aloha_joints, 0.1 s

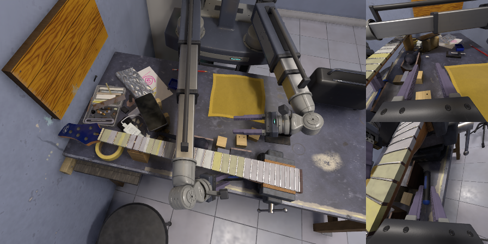R joints -10 211 211 45 -114 110, 741 105 23, -51 57 -65, 84 17 -51, 18. L joints 18 52 69 71 -104 85, 558 106 104, 5 -95 -31, -100 -5 0, 45. Torso joints 419. Camera 956 -4 797, -47 -11 -88, -22 98 0
[0.316, 0.052, 0.069, 1.245, -1.818, 1.484, 0.56, -0.171, 0.211, 0.211, 0.780, -1.984, 1.918, 0.22, 0.419]

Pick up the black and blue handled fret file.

[0.316, 0.052, 0.069, 1.245, -1.818, 1.484, 0.56, -0.152, 0.215, 0.214, 0.817, -1.957, 1.972, 0.00, 0.419]
